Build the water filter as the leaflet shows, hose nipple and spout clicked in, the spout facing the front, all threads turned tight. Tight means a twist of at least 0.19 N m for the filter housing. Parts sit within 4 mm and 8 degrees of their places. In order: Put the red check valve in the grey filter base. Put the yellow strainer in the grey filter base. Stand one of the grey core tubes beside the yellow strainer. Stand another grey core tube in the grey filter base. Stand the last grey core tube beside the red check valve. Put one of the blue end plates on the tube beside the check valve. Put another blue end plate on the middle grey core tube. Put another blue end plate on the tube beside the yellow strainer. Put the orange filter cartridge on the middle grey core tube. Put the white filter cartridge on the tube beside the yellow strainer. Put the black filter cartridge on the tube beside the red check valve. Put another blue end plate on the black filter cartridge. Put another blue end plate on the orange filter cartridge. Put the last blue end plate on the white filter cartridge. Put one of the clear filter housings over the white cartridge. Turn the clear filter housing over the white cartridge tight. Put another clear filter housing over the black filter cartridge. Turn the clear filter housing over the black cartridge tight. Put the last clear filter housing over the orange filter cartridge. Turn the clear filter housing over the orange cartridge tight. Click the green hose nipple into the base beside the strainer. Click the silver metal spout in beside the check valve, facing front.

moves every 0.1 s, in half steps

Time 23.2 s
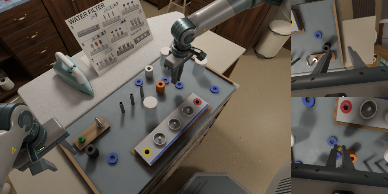C556 R531667381500600500429500430016e608575406 L435645290500600500429500429058e448570206

R446482366
R446484366
R446486366e395486452
R446490366
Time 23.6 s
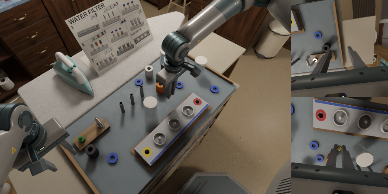C556 R522665360500600500429500430016e593572400 L435645290500600500429500429058e448570205

R449492365
R449494365
R449496365
R446500366
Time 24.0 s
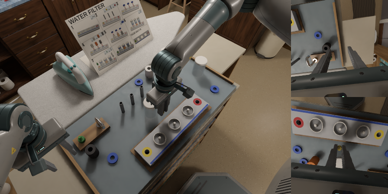C556 R514664339500600500429500430016e577571390 L435645289500600500429500429058e448571206

R446504366e395506416
R446508366
R447512369 L504498499
R454520381
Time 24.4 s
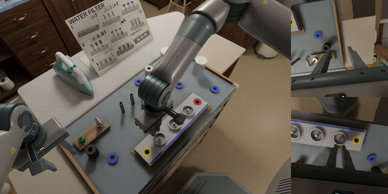C556 R505665318500600500429500430016e561572377 L435645290500600500429500429058e448570206

R462528400
R474532428
R485532456
R493522479
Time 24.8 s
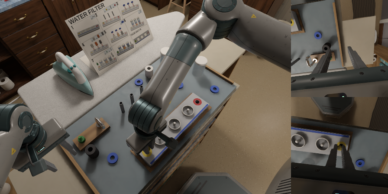C556 R500670304500600500429500430016e552576367 L435645289500600500429500429058e448570206

hold
hold
hold
hold
R502500499
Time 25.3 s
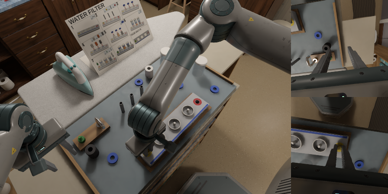C556 R499672304500600500429500430016e551577366 L435645289500600500429500429058e448570206

R502502501
R502504501
hold
hold
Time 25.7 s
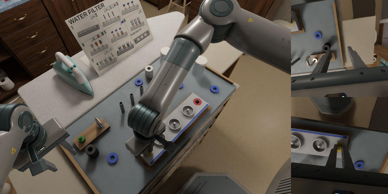C556 R499673304500600500429500430016e551578366 L435645289500600500429500429058e448570206

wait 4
R504502501
R504506501
hold
hold
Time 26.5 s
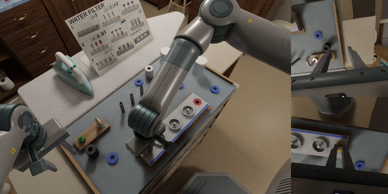C556 R499673304500600500429500430016e551578366 L435645289500600500429500429058e448570206

R502500499
hold
hold
R504502499
R504504499
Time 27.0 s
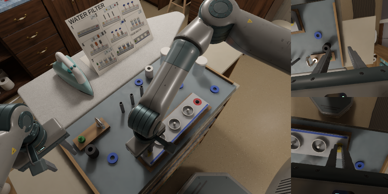C556 R499674304500600500429500430016e551578366 L435645289500600500429500429058e448570206

hold
hold
hold
hold
R504498499500500500510
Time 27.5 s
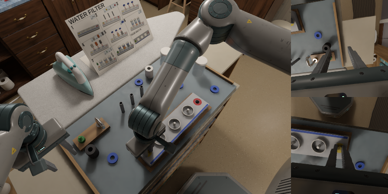C556 R499674304500600500429500430016e551579366 L435645289500600500429500429058e448570206

hold
hold
hold
R499490504
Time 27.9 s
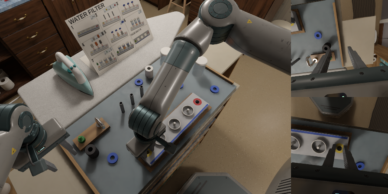C556 R499674304500600500429500430026e550579366 L435645289500600500429500429058e448570206

R497472510
R486454527
R472442555
R456438583500500500511e523474523
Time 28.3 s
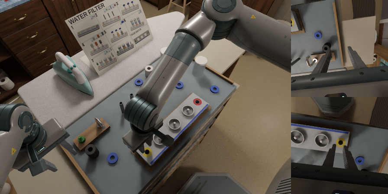C556 R497669307500600500429500430026e552576367 L435645289500600500429500429058e448570206

R446442605
R438444618
R434450625
R433456627
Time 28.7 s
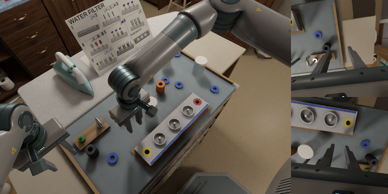C556 R486660326500600500429500430037e556573372 L435645290500600500429500429058e448570206

R432464631
R436472625
R441482614
R454496591
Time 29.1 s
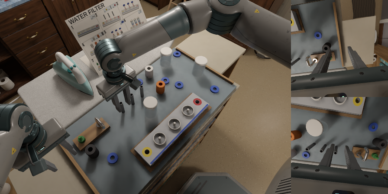C556 R475656345500600499429500430037e556575372 L435645290500600500429500429058e448570205

R470510564
R483514537
R493510519
hold
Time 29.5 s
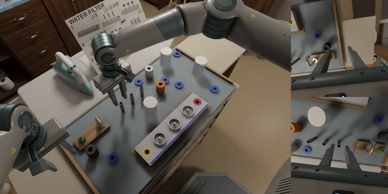C556 R471657352500600499429500430037e554578371 L435645289500600500429500429058e448570205

hold
hold
hold
R504518501
R504538501
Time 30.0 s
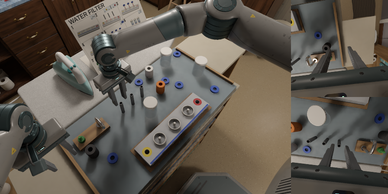C556 R471659352500600500429500430037e554579371 L435645289500600500429500429058e448570205

R504558501
R504566499
R502558499
R504546499
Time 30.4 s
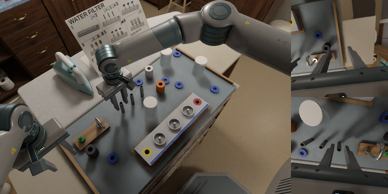C556 R471669352500600500429500430037e554585371 L435645290500600500429500429058e448570205

R504528501
R504516501
hold
hold
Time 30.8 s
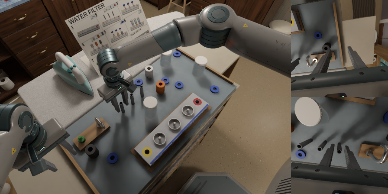C556 R471672352500600500429500430037e553587371 L435645289500600500429500429058e448570205

hold
R502498499500500500473
hold
hold
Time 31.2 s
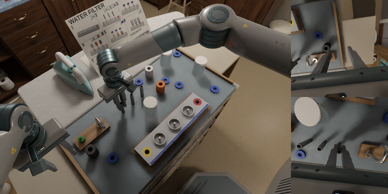C556 R471672352500600500429500430015e553587371 L435645289500600500429500429058e448570205

hold
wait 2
R504482499e497490495
R504466499e499478496
R507436498
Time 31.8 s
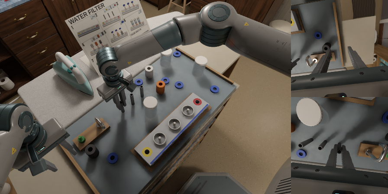C556 R471669352500600500429500430015e553585371 L435645289500600500429500429058e448571205

R513418491
R536416469
R564428443
R589446421
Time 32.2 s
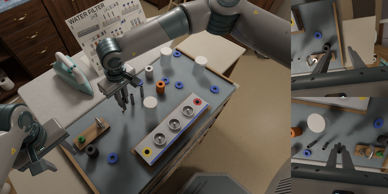C556 R477657347499600500429500430015e556577373 L435645289500600500429500429058e448570205

R602460410500500500500
R608472404
R609482402e529458516
R609490402e522464510
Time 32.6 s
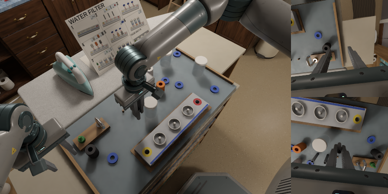C556 R493653333499600501429500430015e563569378 L435645289500600500429500429058e448570205

R608498404
R600506412
R588516423
R564522443
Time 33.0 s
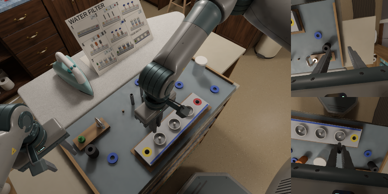C556 R508654319499600501429500430015e565564379 L435645289500600500429500429058e448571205

R541524464
R524518482
R513510491
hold
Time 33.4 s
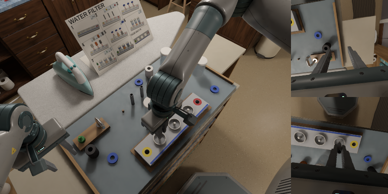C556 R511657316500600500429500430015e564566379 L435645290500600500429500429058e448571206

hold
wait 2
R502502501
R502504501
R502508501
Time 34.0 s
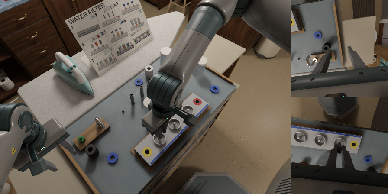C556 R511658316500600500429500430015e564566379 L435645289500600500429500429058e448571206

R504512501
R504516501
R504518501
R502520501
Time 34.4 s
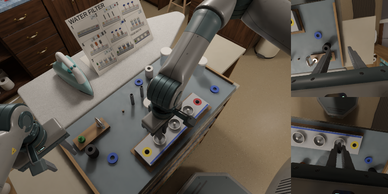C556 R511660316500600500429500430015e564568379 L435645289500600500429500429058e448571206

R502520501
R502518501
R502512499
hold
